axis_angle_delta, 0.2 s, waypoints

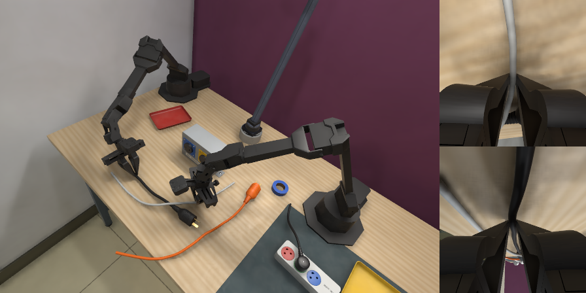R 518 -106 21, -3 57 -82, -100 -8 -1, 9. L 410 125 14, 16 -5 -99, 29 96 0, 7. Camera 729 463 778, -53 -46 -72, -74 67 12

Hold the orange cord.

right position: 0.0 0.0 -0.1; rotation: -0.38 -0.54 0.75 0.1; gripper: 0.0
left position: 0.0 0.0 0.0; rotation: -0.65 0.73 0.23 0.2; gripper: 0.0
